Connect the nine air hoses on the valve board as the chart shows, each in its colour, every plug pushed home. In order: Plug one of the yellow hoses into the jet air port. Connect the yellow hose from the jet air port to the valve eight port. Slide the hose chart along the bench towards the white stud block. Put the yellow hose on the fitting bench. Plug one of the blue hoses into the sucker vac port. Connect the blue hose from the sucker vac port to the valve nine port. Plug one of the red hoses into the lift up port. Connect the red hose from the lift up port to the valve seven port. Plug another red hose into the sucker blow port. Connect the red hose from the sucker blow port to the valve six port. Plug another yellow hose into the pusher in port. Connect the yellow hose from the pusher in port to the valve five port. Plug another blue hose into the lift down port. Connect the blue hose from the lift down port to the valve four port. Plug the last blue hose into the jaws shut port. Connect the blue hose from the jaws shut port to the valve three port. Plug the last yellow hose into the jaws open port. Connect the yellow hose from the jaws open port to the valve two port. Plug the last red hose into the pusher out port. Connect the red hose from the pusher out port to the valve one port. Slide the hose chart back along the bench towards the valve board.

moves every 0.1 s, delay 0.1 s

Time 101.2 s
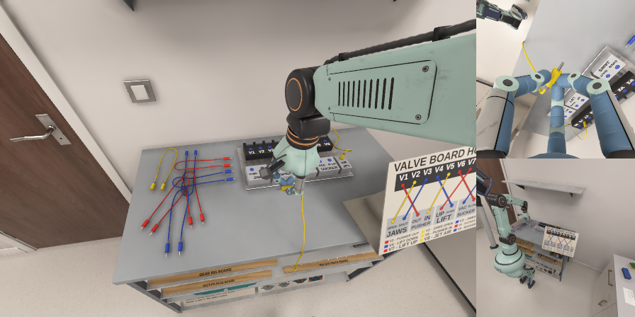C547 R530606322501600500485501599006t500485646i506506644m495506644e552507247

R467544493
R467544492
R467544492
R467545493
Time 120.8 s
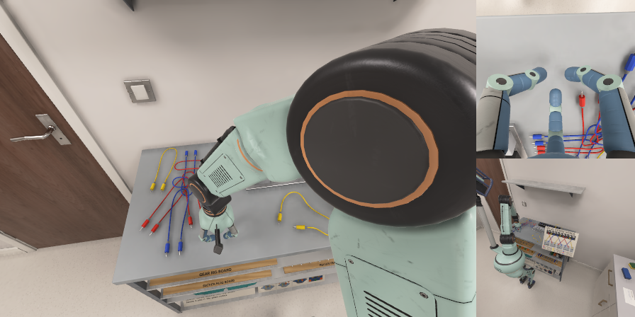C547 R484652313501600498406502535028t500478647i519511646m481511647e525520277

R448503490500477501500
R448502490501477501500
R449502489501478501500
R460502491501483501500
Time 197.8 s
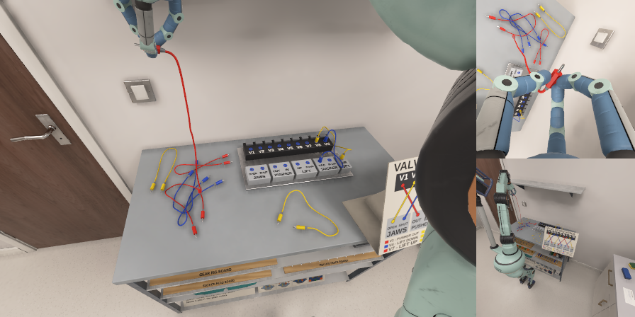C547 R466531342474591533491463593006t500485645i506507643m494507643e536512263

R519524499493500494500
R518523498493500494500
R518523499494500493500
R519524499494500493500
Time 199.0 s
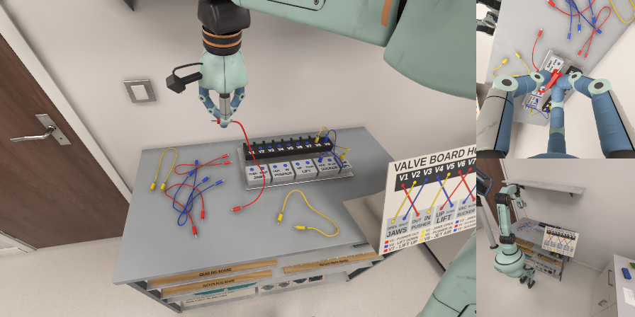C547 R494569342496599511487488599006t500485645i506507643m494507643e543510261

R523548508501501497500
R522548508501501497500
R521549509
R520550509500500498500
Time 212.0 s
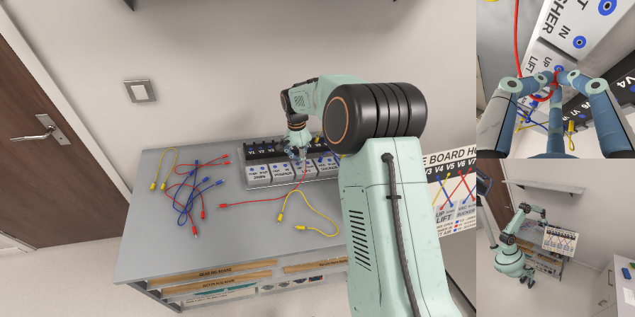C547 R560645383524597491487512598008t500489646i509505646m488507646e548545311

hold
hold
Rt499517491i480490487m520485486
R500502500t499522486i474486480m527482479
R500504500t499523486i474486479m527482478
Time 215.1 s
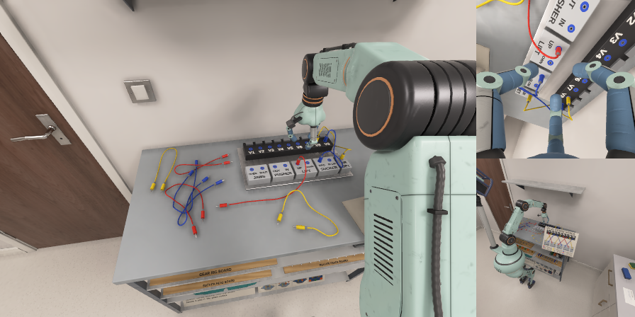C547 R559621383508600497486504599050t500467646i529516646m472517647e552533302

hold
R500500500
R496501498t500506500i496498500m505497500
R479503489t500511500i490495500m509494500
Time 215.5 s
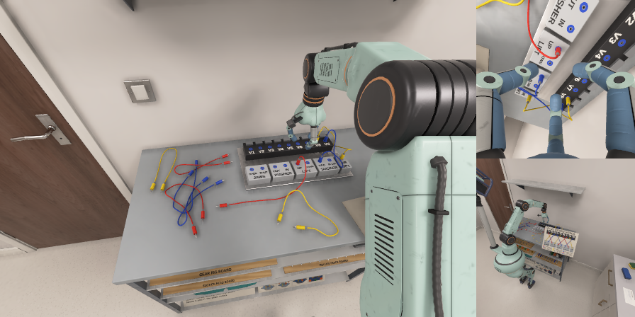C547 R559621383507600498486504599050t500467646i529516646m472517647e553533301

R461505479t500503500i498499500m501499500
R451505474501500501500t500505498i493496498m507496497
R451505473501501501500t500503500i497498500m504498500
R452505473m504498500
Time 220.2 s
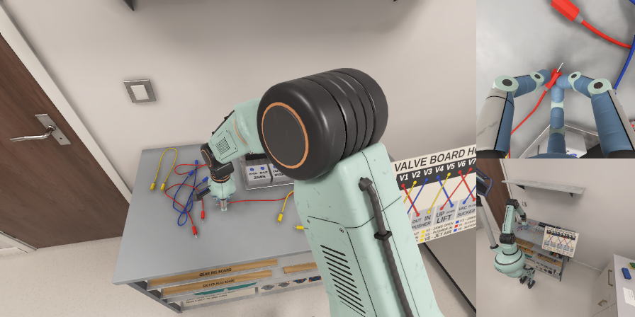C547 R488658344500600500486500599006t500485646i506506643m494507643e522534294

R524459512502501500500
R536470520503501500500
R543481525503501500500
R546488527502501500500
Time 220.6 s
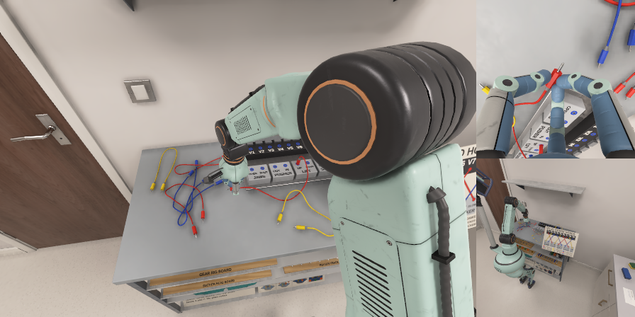C547 R500643351499600504487496599006t500485646i506507643m494507643e531525288

R547495528502501499500
R545503528503500499500
R535518527504500499500
R523530525503501499500
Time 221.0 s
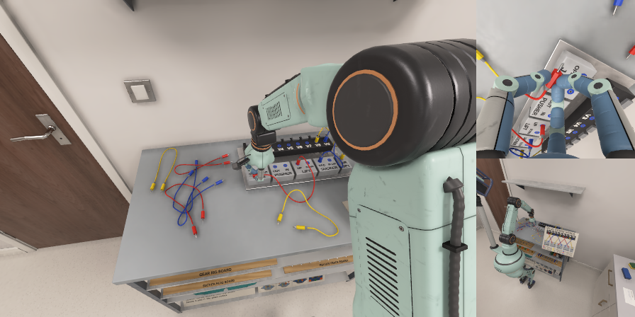C547 R519642363499600508488492599006t500485646i506507643m494507643e538525291

R511524515502501499500
R503509505
hold
hold
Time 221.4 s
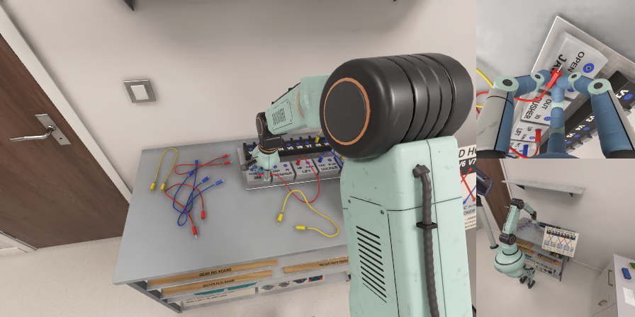C547 R524650368499599510489490599006t500485646i506507643m494507643e540531297

hold
hold
hold
R500502499500499499500t500514493i491491493m509491493
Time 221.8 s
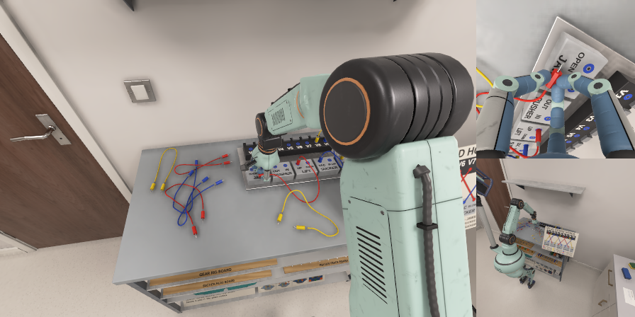C547 R524650368500599510489490599006t500485646i506507643m494507643e540530297

R500503499t500507497i498495498m502495498
R500502500500499499500t500499500i507501503m493500503
R500501500501499501500t500496501i511503504m490502504
R501501499506498509500i511503503m490502503
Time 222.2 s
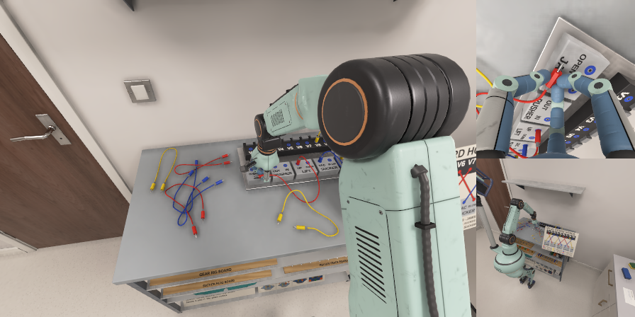C547 R524650368501599510487490599009t500484646i507507644m492508644e539531297

R502501497511497517500t500497500i510502502m491502502
R504500497513496518500i506501501m495501501
R505500498511496515500t500500499i501500500
R504501499509496513500t500501500m499500501
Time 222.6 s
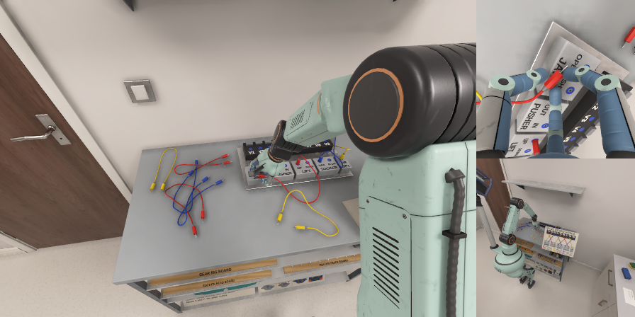C547 R524650367479595525487472595024t500480646i518510647m483509646e544527294

R503501500508496513500
R503502499509494515500
R503503498511491519500i499500500
R503503499512489521500m498500501
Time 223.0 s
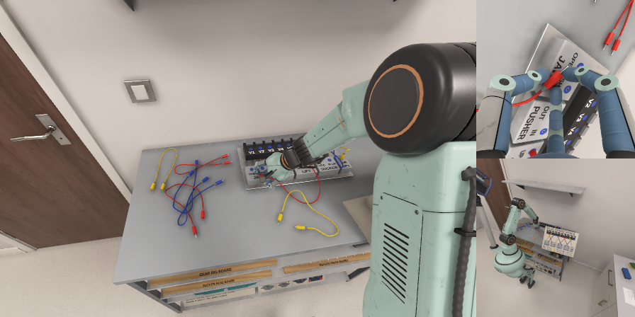C547 R525650367458584534487458590022t500481647i518510647m484510646e550527294

R503504500514487523500
R504504500515485523500
R504505499515483523500m497499501
R503505498515481523500
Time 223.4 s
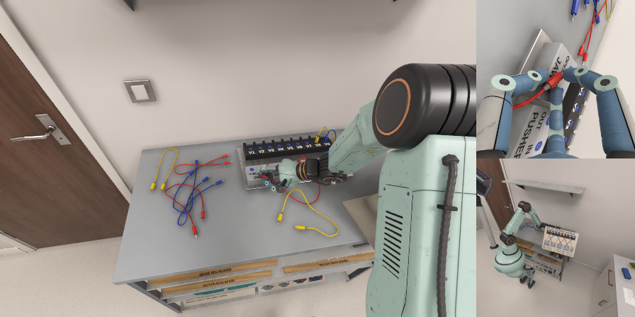C547 R525651367427558537488436576022t500481647i517510647m484510647e560535303

R503506498515480521500
R502506497513481518500
R501504498507489511500m498499500
R500502498m499498500
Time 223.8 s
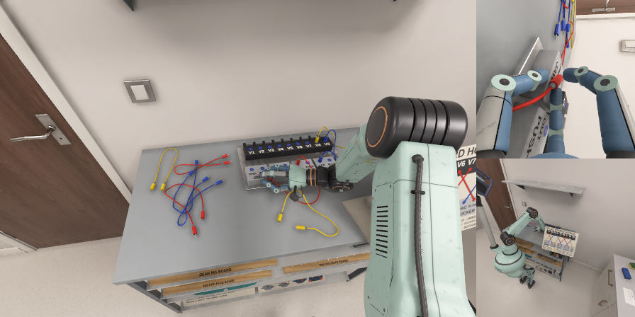C547 R526652365407529524490420559023t500481647i517510647m483511647e570553314

hold
Rm499497500
hold
hold
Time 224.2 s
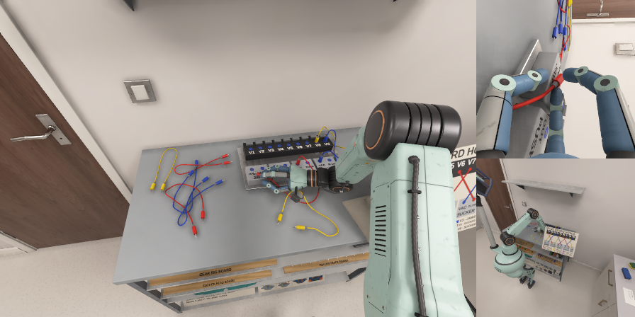C547 R526652365407527523491419558023t500481647i517510647m482511647e571556316

R497501499m500496499
R495501499
hold
hold
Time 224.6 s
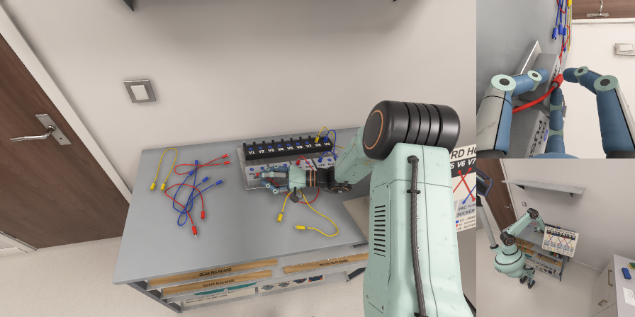C547 R525652365407527523491419558023t500481647i517510647m483510646e571556316

Rm499496500
hold
hold
hold
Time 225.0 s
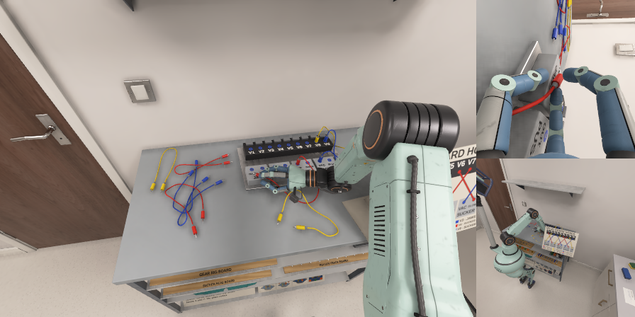C547 R525652365407527523491419558022t500481647i517510647m484510647e571556316

Rt500505500i496497500m504495500
Rm504496500
Rt500505500i496497500m504497500
Rt500505500i495497500m505496500
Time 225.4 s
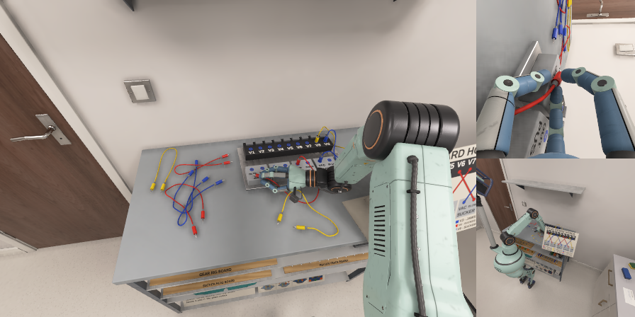C547 R525652365407527523491419558015t500485647i514508647m487509647e571556316

R499500500t500505500i495498500
Rt500499500i495498500m505496500
Rt500504498i495498497m505496497
Rt500509496i489494494m510492494
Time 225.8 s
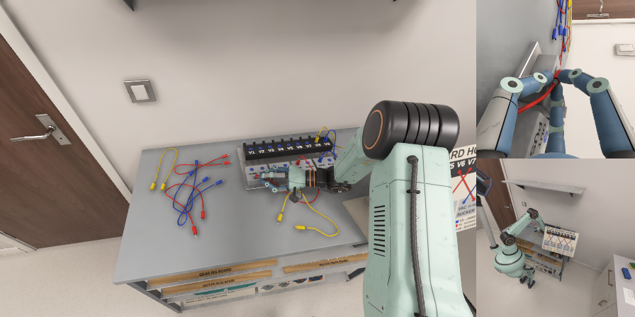C547 R525652365407527523491419558010t500487647i511506648m489508648e571556316

Rt500513494i485492490m515490490
Rt500510496i488494494m511492493
Ri487493493m512492492
Ri489494494m511493493
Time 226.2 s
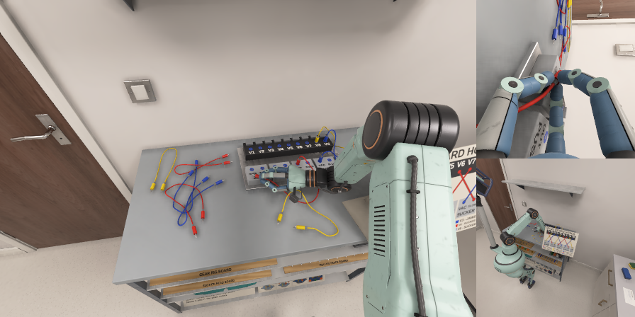C547 R524652365407527523491419558007t500489647i511506647m490507647e570556316

Rt500510495i487493493m512492493
Rt500511495i486493492m513491492
Rt500512494i485492491m515490491
R499499501499498500500
R499492501492493497500
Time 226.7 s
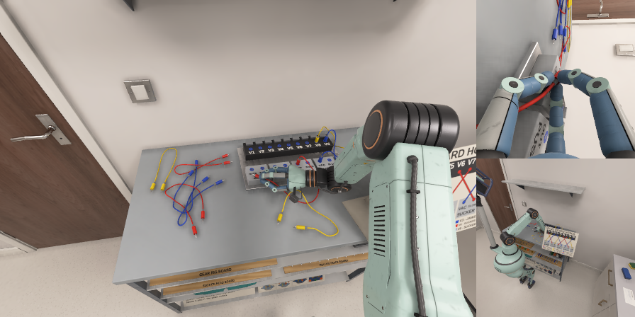C547 R525652365407527523491419559007t500489647i511505647m491507647e571556316

R499485502484487493500
R499485502479483487500
R499489502478482483500
R499491502479484479500
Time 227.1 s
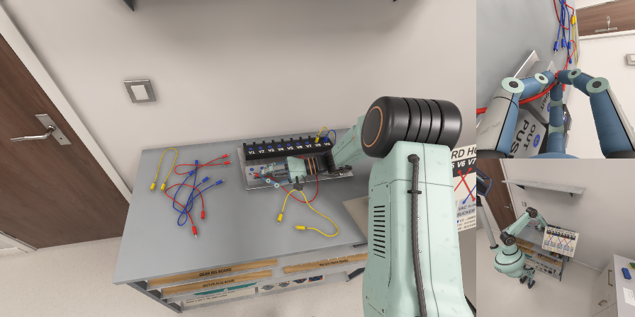C547 R524648365408539500473434570007t500489647i510505647m491507647e568553315

R499492501481486475500
R498491501484488471500
R497491499487490469500
R496493496492492467500
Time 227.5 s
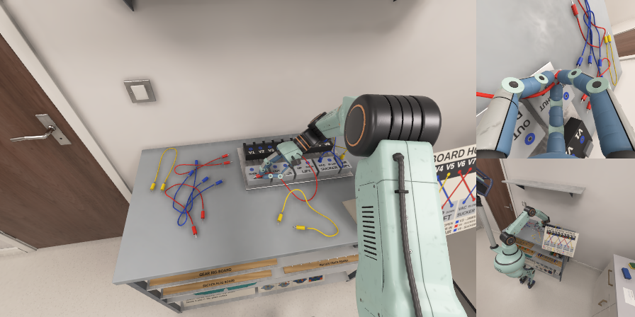C547 R525644364430564467440472575007t500489647i511505647m491507647e559552316

R496495495498494466500
R497498494504496466500
R497502494509498467500
R497506495514500469500
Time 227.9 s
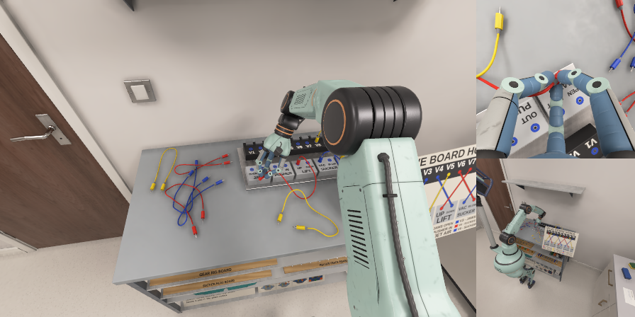C547 R525643362472587459429509570007t500489647i511505647m491507647e547546312

R497508495520502471500
R497508496525503475500
R497507496526502481500
R497505500517501489500
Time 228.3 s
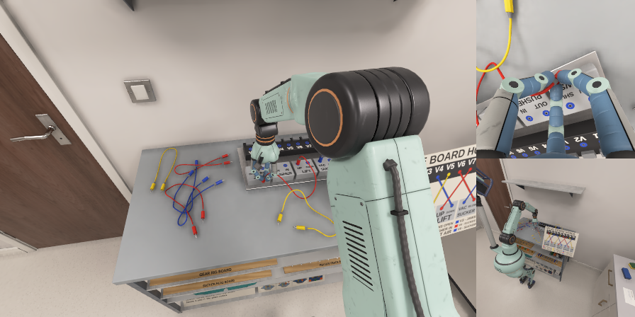C547 R525646362512598486437518576007t500489647i511505647m491507647e537535301

R497502504507500496500
R499502506t500510495i487493492m512492492
R499501507t500509495i488494493m511492493
R499501506t500507496i493497496m508493495
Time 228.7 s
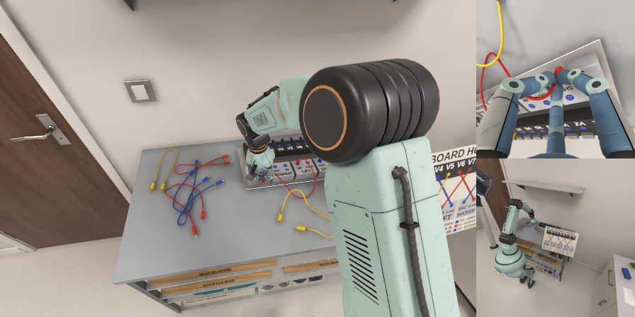C547 R525647364521598501439512578001t500491646i507503645m493506646e534532298

R498500506t500508496i492496495
R499501502t500509496i490496495m510492494
R500500497t500510495i489495494m511491492
R500494496i489494493m512491491
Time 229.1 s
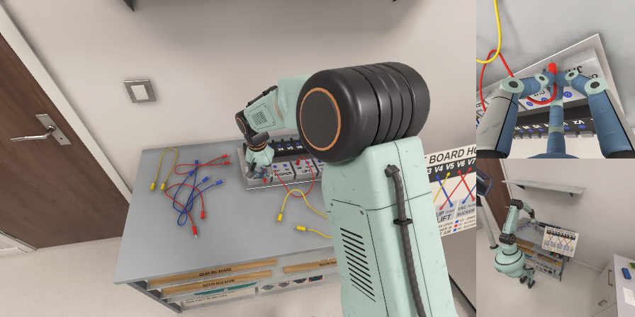C547 R524647366521598501439513579002t500490646i507503645m493506647e534534299

R500488497t500511495
R500490498t500507497i493496496m508494495
Ri493497496
hold
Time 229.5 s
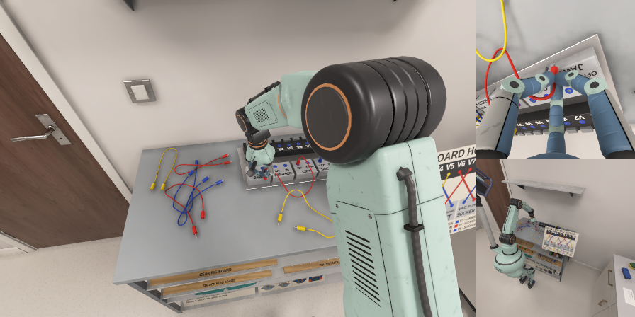C547 R524644364521598501439512578001t500490646i507503645m493506646e534531297

Rt500508496
R502497500
R508480498499498501500
R516464497499496502500
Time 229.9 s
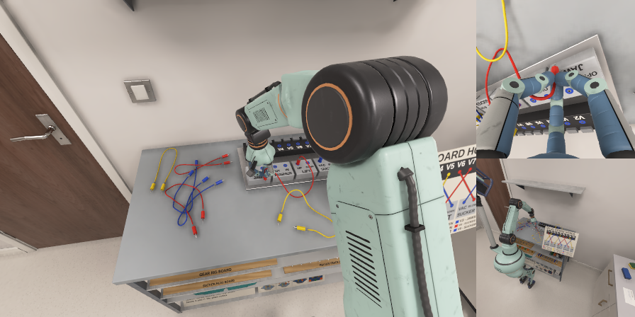C547 R525643364521598501439512578002t500490646i507503645m493506646e535531296

R530466500499494502500
R543479506498493502500
R549488511498493502500
R551492514499492503500
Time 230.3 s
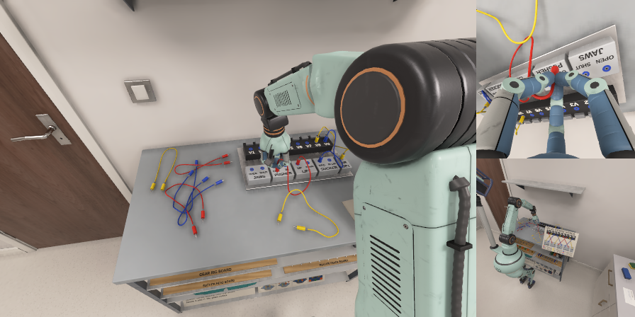C547 R537631365518598501433512573002t500490646i507503645m493506646e542525291

R550495515499492503500
R549496517499492502500
R548497521500492502500
R546499525501491503500
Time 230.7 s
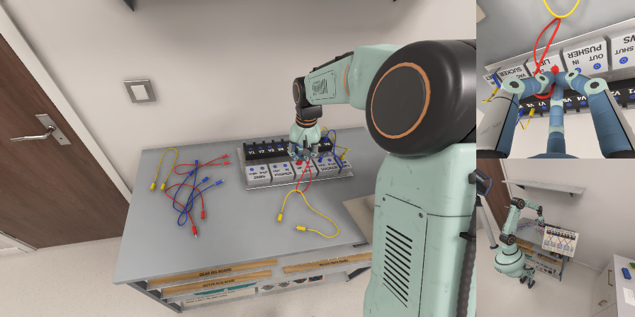C547 R558628371513599501424509564002t500490646i507503645m493506646e551526293

R539501532501491503500i492496496m509493494
R530503539501491502500
R517505546502490502500
R506506550502490502500t500510495i490495494m510492493
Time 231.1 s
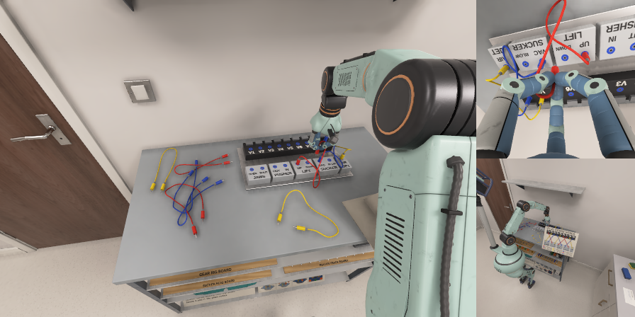C547 R575628385508600503416505554002t500490646i507503645m493506646e559534302

R501507551503489502500i489495493m512491492
R499511550503490502500t500511494i488494493
R498523543503493502500
R498532532502496501500
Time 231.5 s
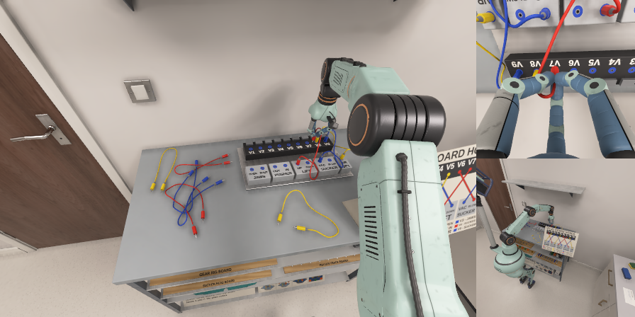C547 R577632406504600506408501540001t500491646i507503645m493506646e562555317

R498523518502498500500
hold
R499500501
R500500500t500508497i493497496m508493495
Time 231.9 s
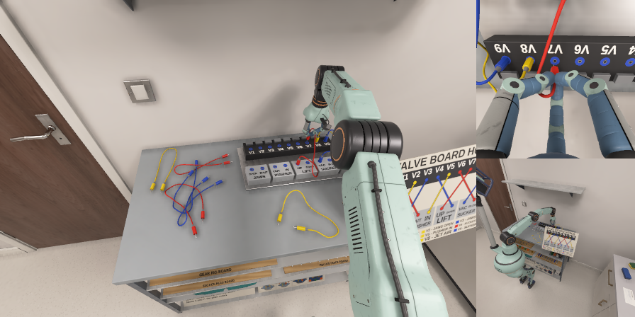C547 R576640415502600508407499536001t500491646i506503645m493506646e563570324

hold
Rt500508496
Ri492496496m509493494
R500499501
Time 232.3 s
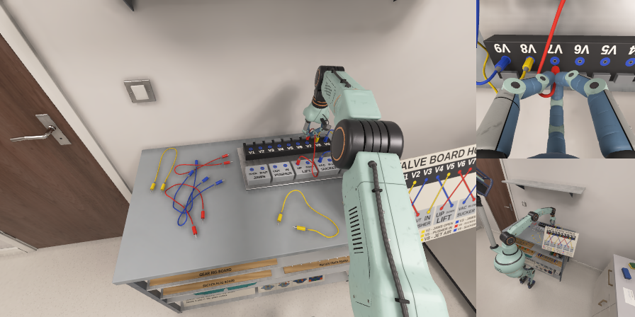C547 R576641415502600508407499536002t500491647i507503645m493506647e563570324

hold
hold
hold
R501502498500500502500
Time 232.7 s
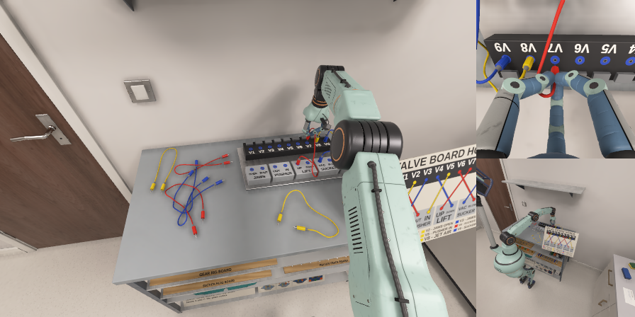C547 R576640415502600508407499536001t500491647i507503645m493506647e563571324

R502503496
R502503496500500502500
R501503499
R500504501
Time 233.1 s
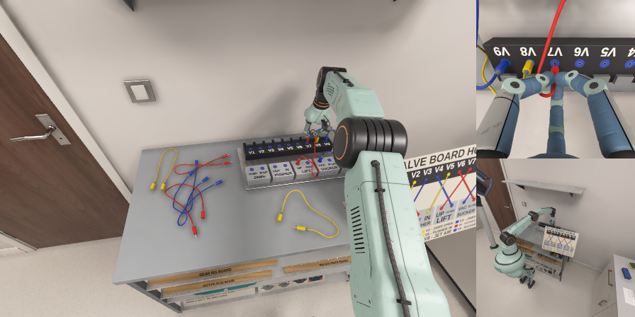C547 R576641414500600508407497536001t500491647i507503645m493506647e564569323

R500504501
R500504500
R500504500t500509496i491496495m510492494
R500504500t500510495i490495494m511491493
